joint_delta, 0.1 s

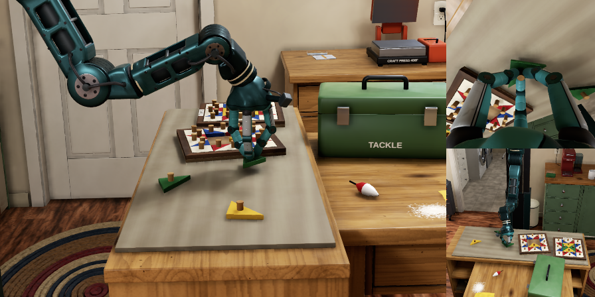R joints 6 19 95 18 -78 154, 541 -12 952, 0 0 -100, -93 -37 0, 8, tips 0 -12 152, 12 7 152, -10 6 152. Torso joints 786. Base. Camera 524 -1511 1407, -3 96 -29, 100 2 -3

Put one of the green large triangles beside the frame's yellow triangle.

R502515527534442460492t500504498i494496496m507497496 B500500500
